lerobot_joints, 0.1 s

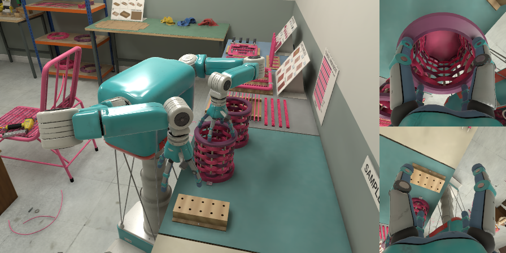R joints 122 95 -102 123 -64 88 54, 348 -349 281, 1 0 -100, -99 10 -1, 126, tips 0 -73 123, 73 0 123, 0 73 123, -73 0 123. L joints 95 31 -66 116 -80 94 18, 310 28 211, 0 0 -100, 5 -100 0, 126, tips 0 73 123, 73 0 123, 0 -73 123, -73 0 123. Torso joints 417. Base. Camera 680 -919 880, -39 74 -54, 88 47 2
{"right_j1.pos": 122.0, "right_j2.pos": 94.9, "right_j3.pos": -102.3, "right_j4.pos": 123.4, "right_j5.pos": -63.7, "right_j6.pos": 87.8, "right_j7.pos": 53.8, "right_grip.pos": 100, "right_thumb_x.pos": 0.0, "right_thumb_y.pos": -72.7, "right_thumb_z.pos": 122.8, "right_index_x.pos": 73.0, "right_index_y.pos": 0.0, "right_index_z.pos": 123.0, "right_middle_x.pos": 0.0, "right_middle_y.pos": 72.9, "right_middle_z.pos": 123.0, "right_ring_x.pos": -72.9, "right_ring_y.pos": 0.0, "right_ring_z.pos": 123.0, "left_j1.pos": 95.3, "left_j2.pos": 31.4, "left_j3.pos": -65.5, "left_j4.pos": 116.4, "left_j5.pos": -79.9, "left_j6.pos": 94.1, "left_j7.pos": 18.2, "left_grip.pos": 100, "left_thumb_x.pos": 0.0, "left_thumb_y.pos": 73.4, "left_thumb_z.pos": 122.6, "left_index_x.pos": 73.3, "left_index_y.pos": 0.0, "left_index_z.pos": 122.8, "left_middle_x.pos": 0.0, "left_middle_y.pos": -73.2, "left_middle_z.pos": 122.8, "left_ring_x.pos": -73.0, "left_ring_y.pos": 0.0, "left_ring_z.pos": 123.2, "t1.pos": 416.9, "forward.pos": 0.0, "left.pos": 0.0, "turn_left.pos": 0.0}

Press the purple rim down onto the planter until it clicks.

{"right_j1.pos": 122.0, "right_j2.pos": 94.8, "right_j3.pos": -102.3, "right_j4.pos": 123.3, "right_j5.pos": -63.7, "right_j6.pos": 87.8, "right_j7.pos": 53.7, "right_grip.pos": 100, "right_thumb_x.pos": 0.0, "right_thumb_y.pos": -72.8, "right_thumb_z.pos": 122.8, "right_index_x.pos": 72.9, "right_index_y.pos": 0.0, "right_index_z.pos": 123.0, "right_middle_x.pos": 0.0, "right_middle_y.pos": 72.9, "right_middle_z.pos": 122.7, "right_ring_x.pos": -72.6, "right_ring_y.pos": 0.0, "right_ring_z.pos": 122.7, "left_j1.pos": 94.6, "left_j2.pos": 31.4, "left_j3.pos": -66.3, "left_j4.pos": 116.7, "left_j5.pos": -81.0, "left_j6.pos": 93.5, "left_j7.pos": 18.2, "left_grip.pos": 100, "left_thumb_x.pos": 0.0, "left_thumb_y.pos": 72.4, "left_thumb_z.pos": 123.6, "left_index_x.pos": 72.3, "left_index_y.pos": 0.0, "left_index_z.pos": 123.3, "left_middle_x.pos": 0.0, "left_middle_y.pos": -72.8, "left_middle_z.pos": 123.0, "left_ring_x.pos": -72.8, "left_ring_y.pos": 0.0, "left_ring_z.pos": 122.6, "t1.pos": 416.7, "forward.pos": 0.0, "left.pos": 0.0, "turn_left.pos": 0.0}
